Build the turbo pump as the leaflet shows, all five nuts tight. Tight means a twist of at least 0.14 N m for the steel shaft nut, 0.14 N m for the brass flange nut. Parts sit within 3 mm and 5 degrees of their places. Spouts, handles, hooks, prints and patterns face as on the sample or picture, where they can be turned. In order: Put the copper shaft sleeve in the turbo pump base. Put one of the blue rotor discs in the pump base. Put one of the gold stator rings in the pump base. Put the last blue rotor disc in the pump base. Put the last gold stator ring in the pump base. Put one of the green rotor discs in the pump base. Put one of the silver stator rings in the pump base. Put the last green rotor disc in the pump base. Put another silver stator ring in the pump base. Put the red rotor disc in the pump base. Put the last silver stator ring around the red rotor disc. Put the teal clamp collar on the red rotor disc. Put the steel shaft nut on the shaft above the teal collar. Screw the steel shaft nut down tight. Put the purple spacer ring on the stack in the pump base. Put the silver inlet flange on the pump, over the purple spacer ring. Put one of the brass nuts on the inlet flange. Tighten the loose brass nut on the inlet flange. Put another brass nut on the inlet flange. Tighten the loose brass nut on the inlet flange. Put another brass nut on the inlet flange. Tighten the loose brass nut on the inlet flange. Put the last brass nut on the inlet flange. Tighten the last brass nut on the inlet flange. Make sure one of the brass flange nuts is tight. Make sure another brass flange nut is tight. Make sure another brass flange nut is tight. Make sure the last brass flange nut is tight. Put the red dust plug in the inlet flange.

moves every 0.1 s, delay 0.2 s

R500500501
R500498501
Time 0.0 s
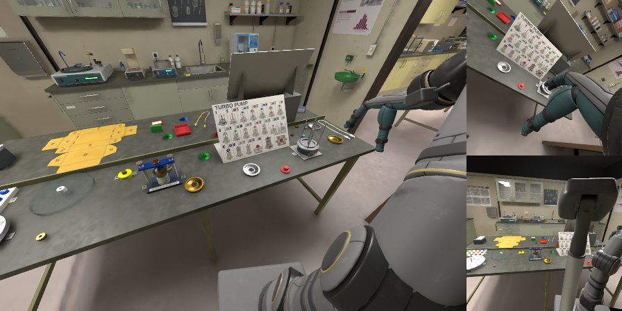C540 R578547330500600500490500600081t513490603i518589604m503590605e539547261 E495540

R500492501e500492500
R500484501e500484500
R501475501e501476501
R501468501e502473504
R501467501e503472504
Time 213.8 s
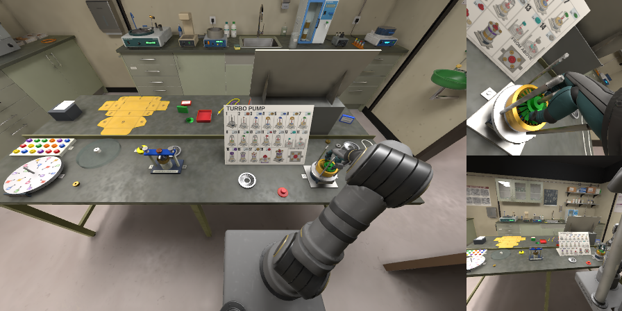C550 R614642362500600506500494600047t512509605i518569605m504568605e567555290 E500550

Rt501482495i500517496m500518497
Rt500487495i500513495m500514496
Rt500493496i500509495m500509496
hold
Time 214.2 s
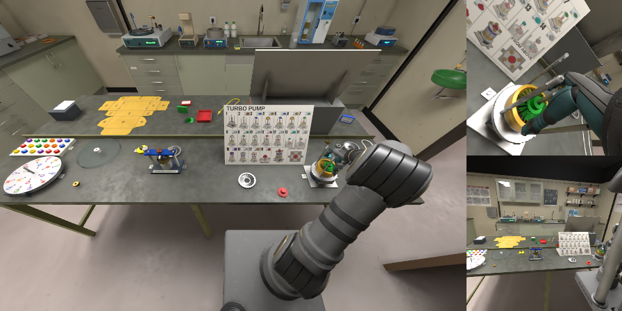C550 R614642362500600506500494600081t513487602i518590604m504591604e567555290 E500550

hold
hold
hold
hold
hold
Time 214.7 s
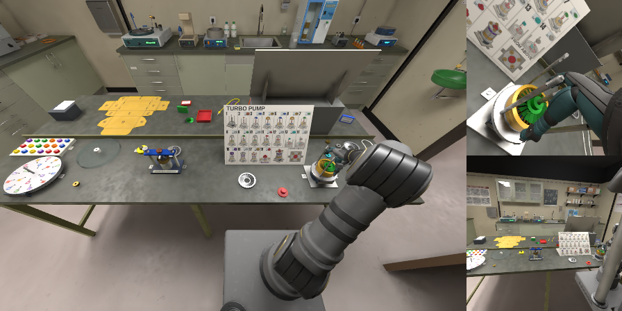C550 R614642362500600506500494600081t513483599i518596600m503597601e567555290 E500550

hold
R500498501
R500486501
R500470501
R500451501
R499438501
R496432503499499500500
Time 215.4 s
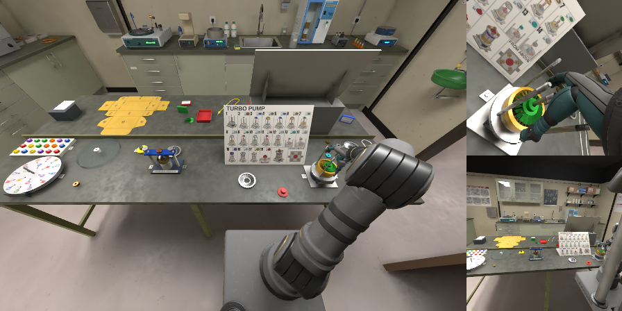C550 R614636362500600506500494600081t513483599i518596600m503597601e566554289 E500550

R489435507499497500500
R474458517499493500500
R457483527499488500500
R444503531499485501500
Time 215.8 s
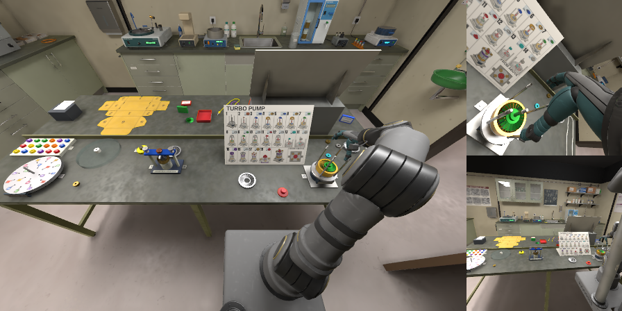C550 R612615364501600505498495600081t513483599i518596600m503597601e560550285 E500550

R437510528500484500500
R435516515500484500500
R434521501500484500500
R434526490500483500500
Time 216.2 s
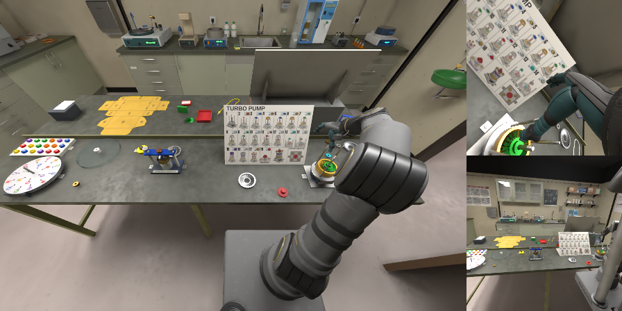C550 R594615372500600504482496598081t513483599i518596600m503597601e556549285 E500550

R435529485499483500500
R435530483499483501500
R436531483499484501500
R436531483499484501500
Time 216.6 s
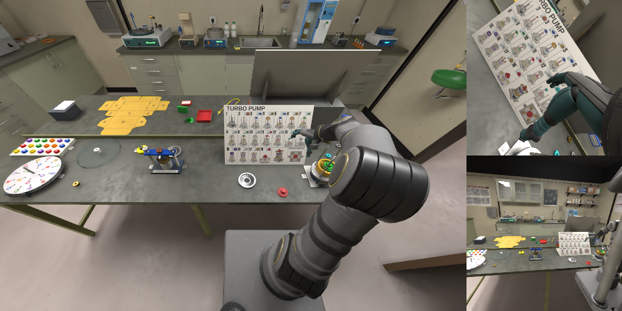C550 R573623370500600504464496593081t513483599i518596600m503597601e552547282 E500550

R436530483499484500500
R436530483499484500500
R437530483500484500500
R437530483500484500500
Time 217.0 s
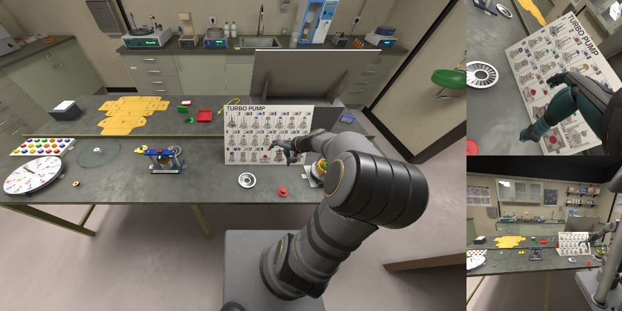C550 R551633364499600503448497585081t513483599i518596600m503597601e548546279 E500550

R438530483500484500500
R442530484499485500500
R450531486499487500500
R465531491499491500500
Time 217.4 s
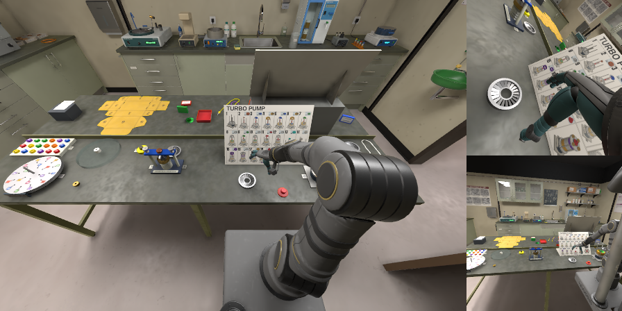C550 R530643359499600503433497574081t513483599i518596600m503597601e546546280 E500550

R480529495
R492521498
hold
hold
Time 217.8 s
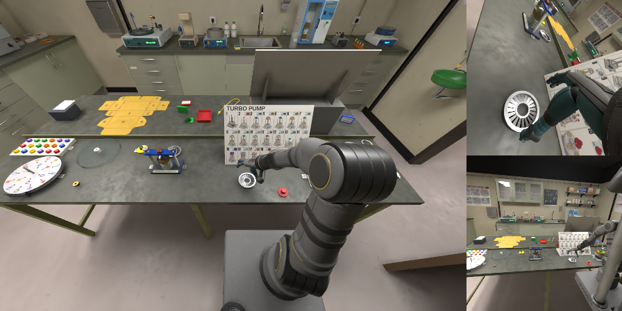C550 R519653355499600501426498567081t513483599i518596600m503597601e546548287 E500550

hold
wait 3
R501508499
R502517498500499500500
R502525497
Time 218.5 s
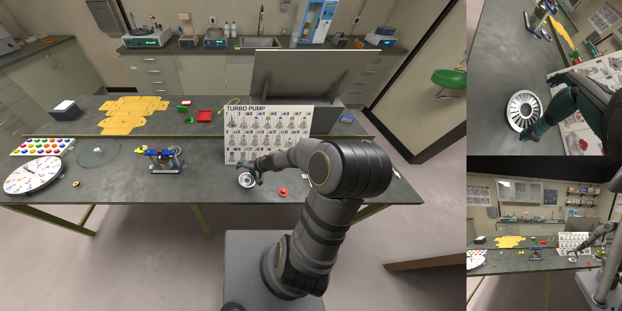C550 R518655355498600502426498567081t513483599i518596600m503597601e547549289 E500550

R502527498
R501523499
R501518499
R501510500
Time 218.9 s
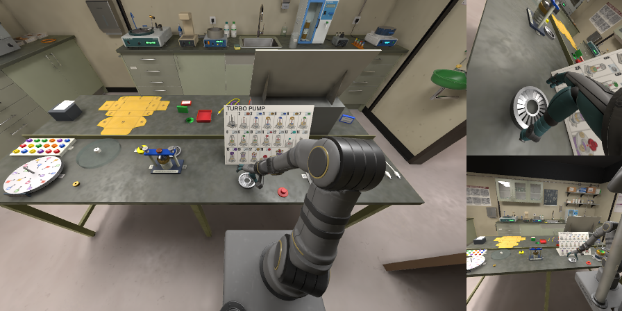C550 R519662354498600502425498566081t513483599i518596600m503597601e549552294 E500550

R501505500
hold
hold
hold
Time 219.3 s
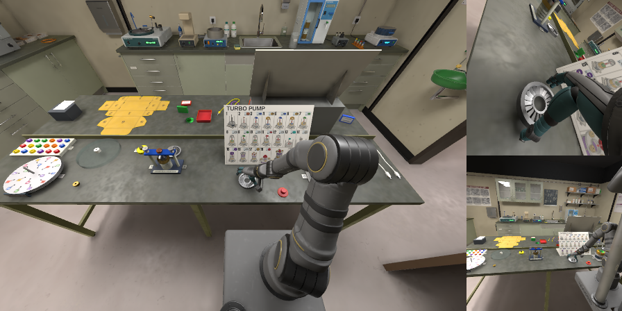C550 R519666354498600501425498566081t513483599i518596600m503597601e550554298 E500550

Rt500504503i500496503m500494503
Rt500510505i500491505m500489504
Rt500510505i500488505m500488504
Rt500511503i500488503m500489502
Rt500502501i500499501m500502500
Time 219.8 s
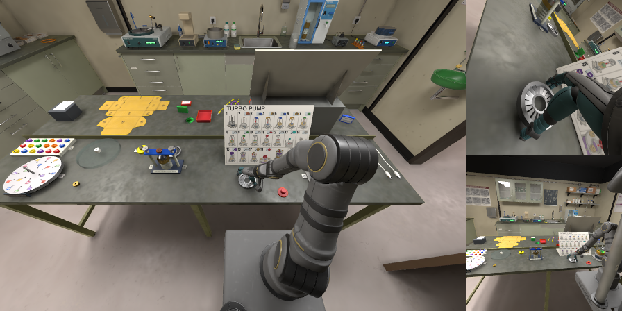C550 R519667354498600502425498566081t513486601i518593602m504592604e551554298 E500550

Rt500509502i500497501m500501500
Rt500518503i499491502m500498500
Rt500521503i499486503m500495501
Rt501522503i499483503m500491500
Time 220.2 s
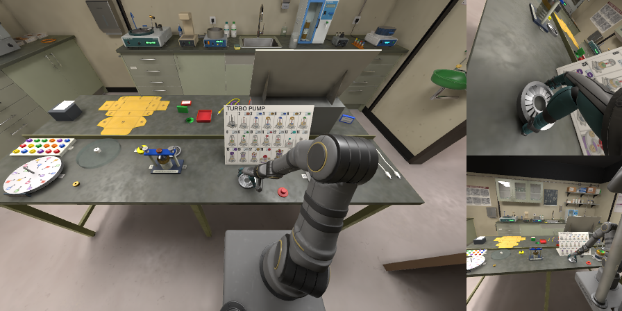C550 R519666354498600502425498566081t513491604i518589604m504588605e551554298 E500550

Rt501524503i499483503
hold
Ri499485503m500494501
hold
hold
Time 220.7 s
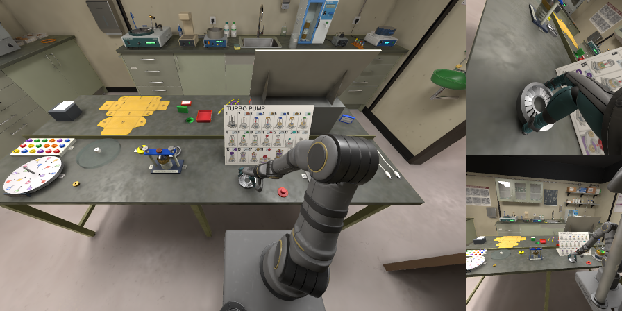C550 R519666354498600502425497566081t512491604i518586605m503584606e551554298 E500550

R501488500
R503475501499501499500
R513460504499504500500
R527454507499507500500
R542454512500511500500
R552458514500513500500
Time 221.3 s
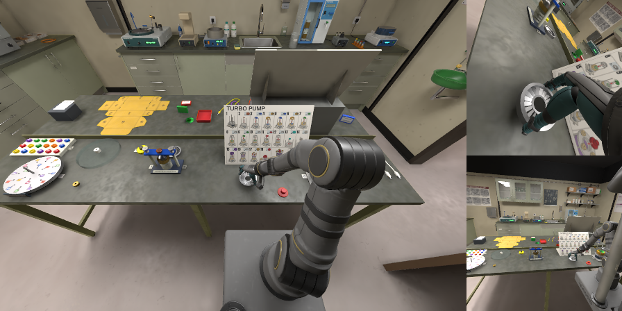C550 R520660354498600501426498567081t512491604i518585605m503584606e549551292 E500550

R557462516500515500500
R559464516499515500500
R559465517499515500500
R559465517500515499500
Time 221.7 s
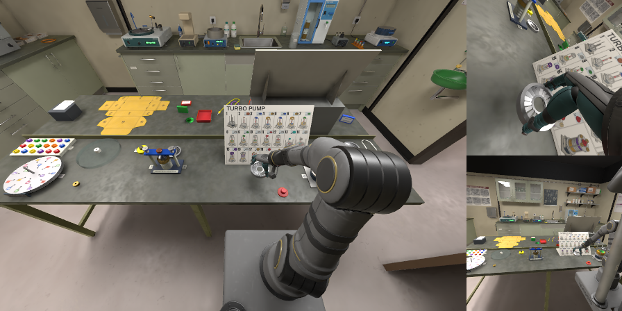C550 R535646359498600502436498577081t513491604i518585605m503584606e547547282 E500550

R558465516500515499500
R558464516500515499500
R558464516500515500500
R559465517500515500500
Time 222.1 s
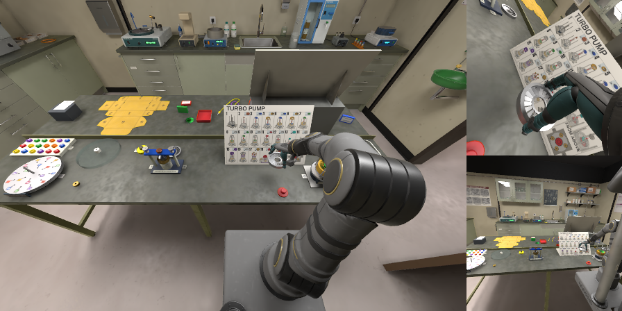C550 R554634364499600501450498586081t513491604i518585605m503584606e548546280 E500550

R559465516500515500500
R559465515500515500500
R559467513500516500500
R561470508500516500500
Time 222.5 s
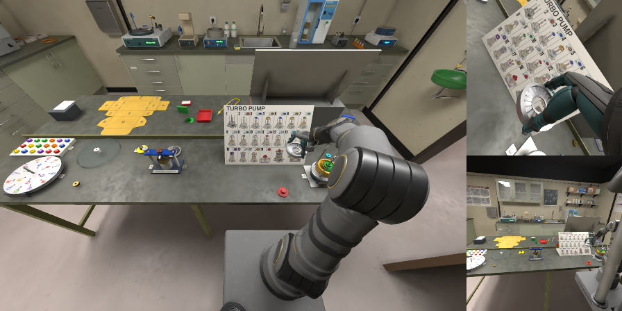C550 R574623369499600501465499594081t512491604i518585605m503584606e551547282 E500550

R561477496500516499500
R560484482500515499500i499487502m501494500
R557490472500514499500
R551493470500513500500
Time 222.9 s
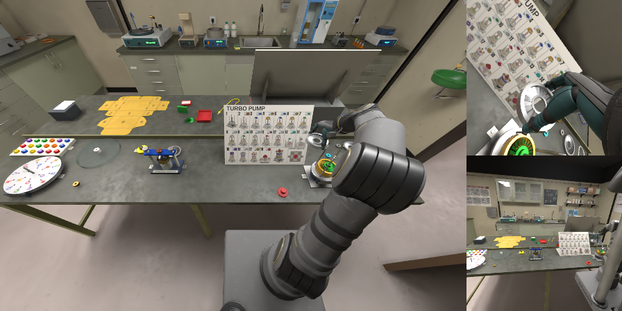C550 R593612372499600501483499598081t512491604i518585605m503584606e556549285 E500550

R537503477500510500500
R522512486
R509514494
R503509498
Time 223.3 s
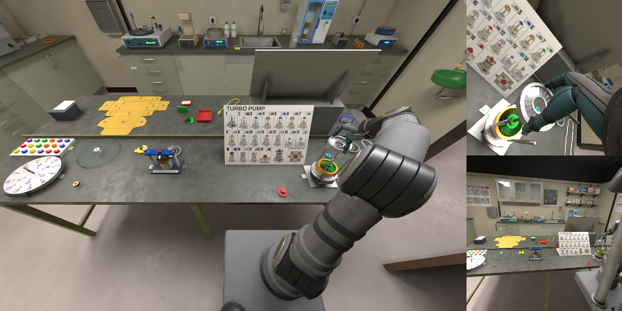C550 R611610363499600501498499600081t512491604i518585605m503584606e558549284 E500550

hold
hold
hold
hold
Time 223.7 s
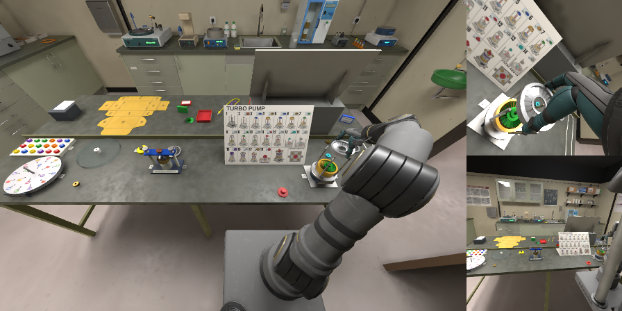C550 R613614362500600501500499600081t512491604i518585605m503584606e559550284 E500550

hold
R499504502
R498509502
R498513502
R499513501
R500514501
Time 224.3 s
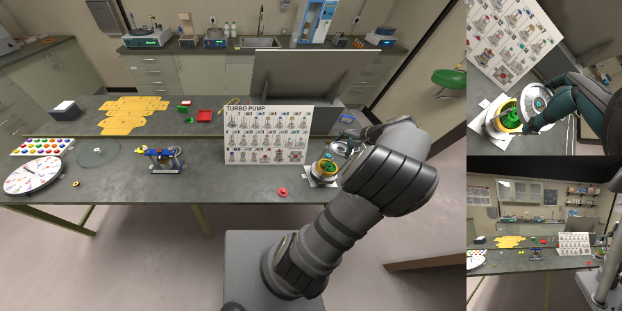C550 R613616362500600501500499600081t512491604i518585605m503584606e560550285 E500550

R500516501
R500522501
R500527500
R500533500
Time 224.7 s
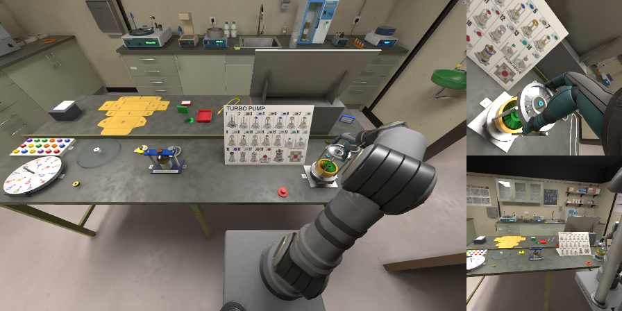C550 R613621362500600501500499600081t512491604i518585605m503584606e560551285 E500550

R500536500
R500538500
R500536500
R500530500t501527504i499488502
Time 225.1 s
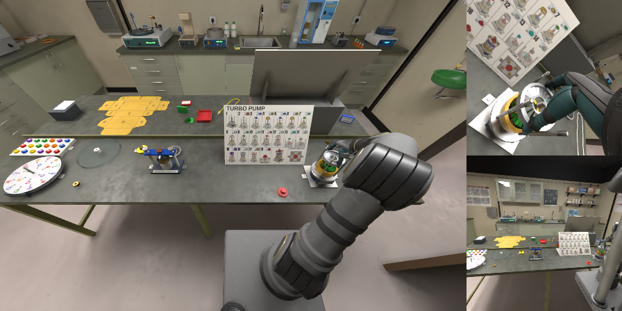C550 R613632362500600501500499600081t513491604i518585605m503584606e563552288 E500550

R500521500
R500512500
hold
hold
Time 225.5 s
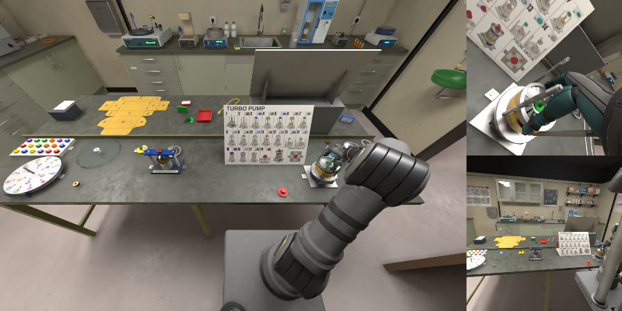C550 R613641362500600501500499600081t513491604i518585605m503584606e566555290 E500550

hold
Rt500513503i499494502m500497500
Rt500501500i500501500m500500501
Rt500499500m500501500
Rt500499500i500501500m500501500
Rt500498500i500502500m500502500
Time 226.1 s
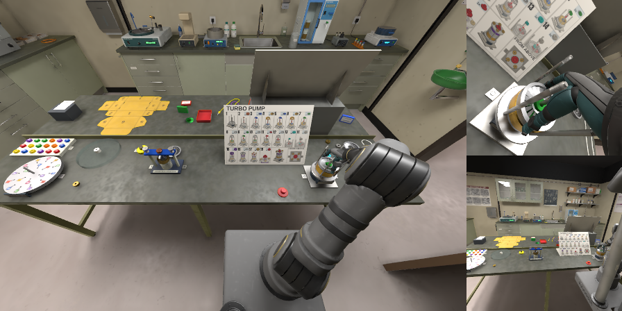C550 R613642362500600501500499600081t513490603i518586605m503585606e567555290 E500550

Rt500498499i500503499m500503500
Rt500495497i500506497m500507497
Rt500497498
Rm500505498
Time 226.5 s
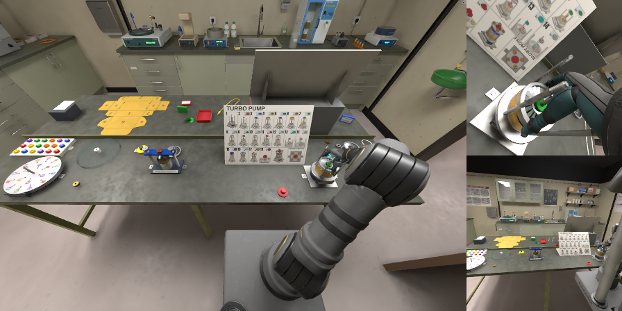C550 R613642362500600501500499600081t513488603i518588604m503587606e567555290 E500550

hold
hold
hold
hold
hold
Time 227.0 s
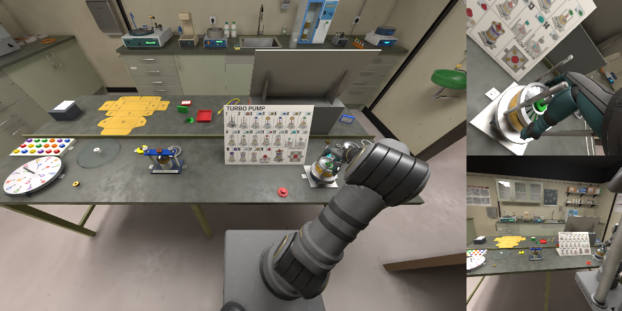C550 R613642362500600501500499600081t513485601i518590604m503594603e566555290 E500550

R500493500
R500481500
R500463501
R500447501501500500500
R499437501
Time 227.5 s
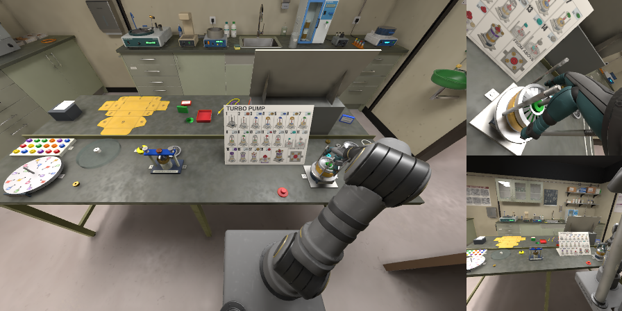C550 R613639362500600501500499600081t513485601i518590604m503594603e566554290 E500550

R498432500
R487441503
R468460508i500503498
R450481513500499500500i500503498
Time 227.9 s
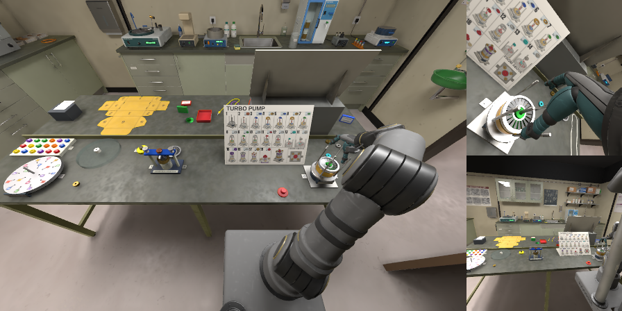C550 R612619362500600502500498600081t513485601i518590604m503594603e561551285 E500550

R438496516501498500500
R434504517
R432508517501498500500
R432509517500498500500
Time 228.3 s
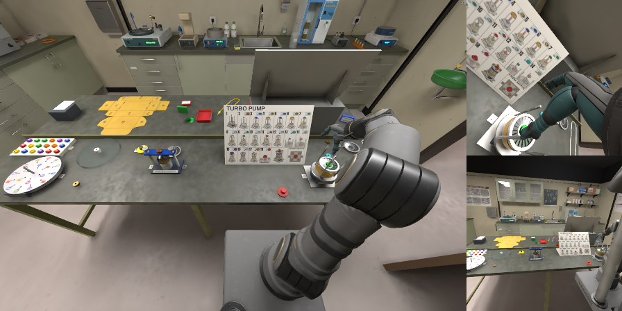C550 R597612366500600503499497600081t513485601i517590604m503594603e554547280 E500550

R432509517500498500500
R433509517500498500500
R433508516
R433508516501498501500
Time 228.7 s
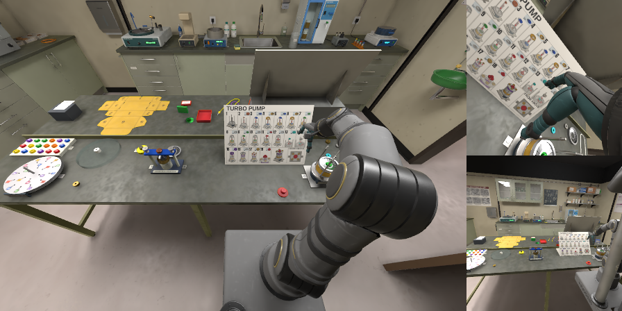C550 R574615372500600503497497600081t513485601i517590604m503594603e548545277 E500550

R432508517501498501500
R433509517
R433509517500498500500
R433509516500498500500
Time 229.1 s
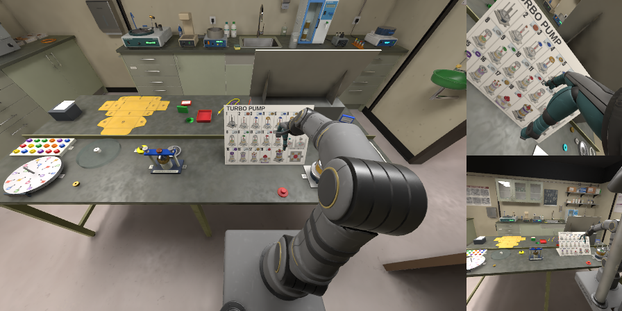C550 R552618377500600504495496600081t513485601i517590604m503594603e545545276 E500550

R432508515501498500500
R432507511
R431505506501498501500
R433503497
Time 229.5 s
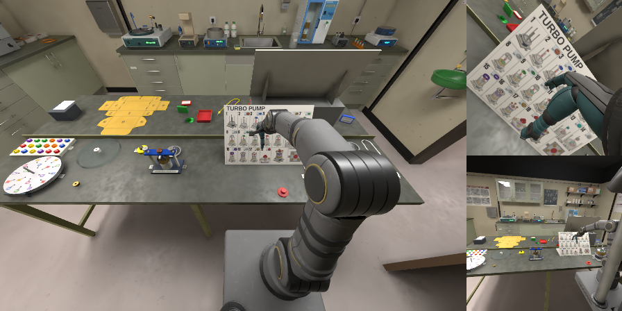C550 R529621382500600504493496600081t513485601i517590604m503594603e542546281 E500550

R434502488501498501500
R435500481
R435500476501498500500
R442499477
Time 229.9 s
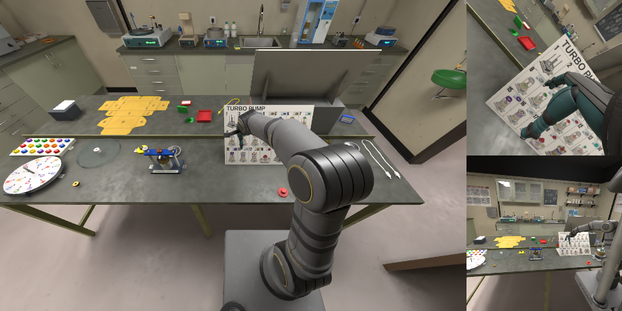C550 R507622381500600505491495599081t513485601i517591604m503594603e536547284 E500550

R452500481
R467500487
R482500493
Ri500503498
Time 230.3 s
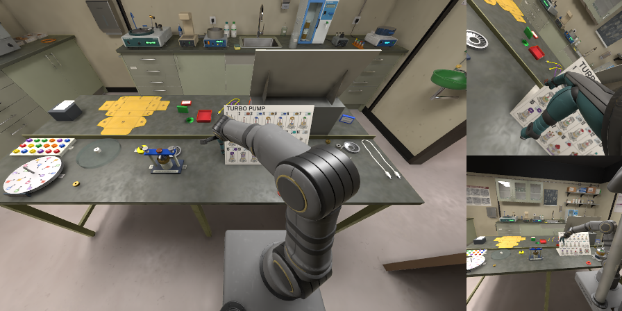C550 R488622374500600505489495599081t513485601i517591604m503594603e532548283 E500550

hold
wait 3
R502499500
hold
hold
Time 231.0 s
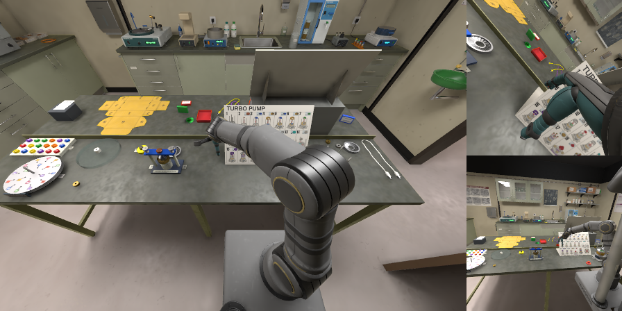C550 R485622373500600505489495599081t513485601i517591604m503594603e530548283 E500550

R502500501
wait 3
B500503500
B500507500
B500512500
B499516500
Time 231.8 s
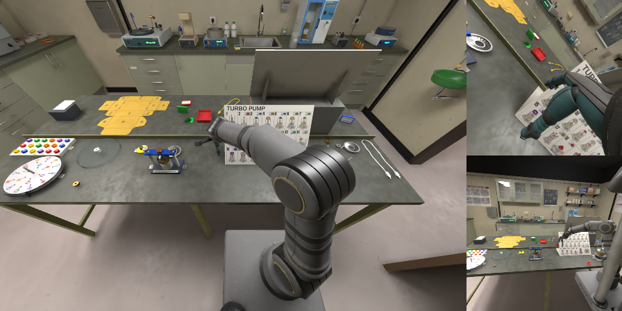C550 R485622373500600505489495599081t513485601i517591604m503594603e530548283 E500550

B499519500
B499523500
B500527500
B500531500
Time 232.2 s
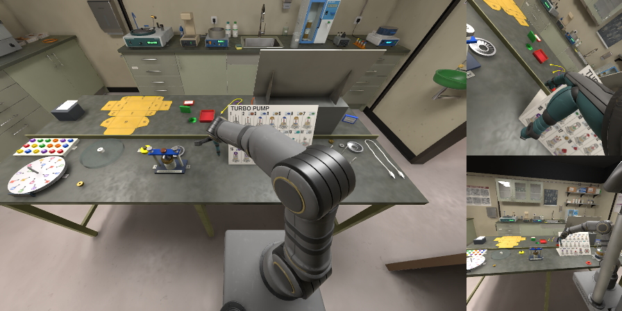C550 R485622373500600505489495599081t513485601i517591603m503594603e530548283 E500550

B499535500
B499538500
B499542500
B499545500
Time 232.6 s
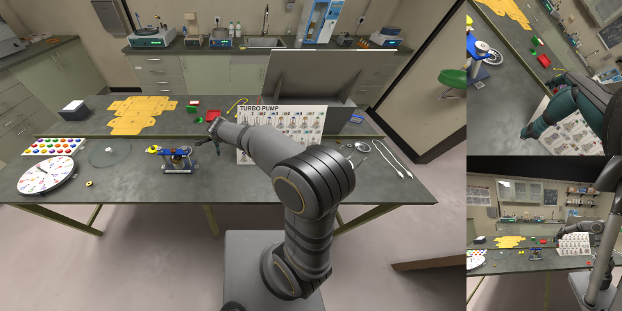C550 R485622373500600505489495599081t513485601i517591603m503594603e530548283 E500550

B498548500
B498551500
B499555500
B499558500
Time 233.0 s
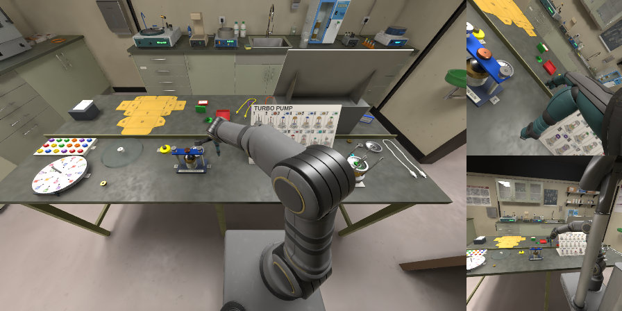C550 R485622373500600505489495599081t513485601i517591603m503594603e530548283 E500550

B499561500
B498563500
B498566500
B498568500
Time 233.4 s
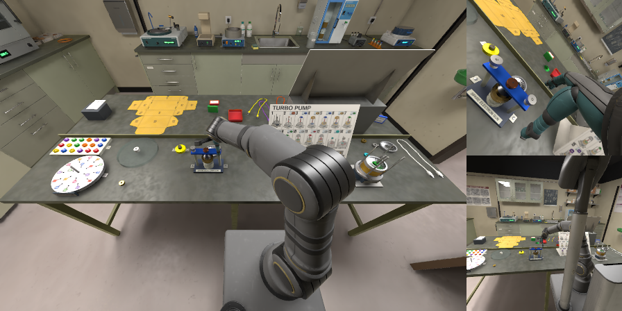C550 R485622373500600505489495599081t513485601i517591603m503594603e530548283 E500550

B498570500
B498572499
B498574499
B498576500
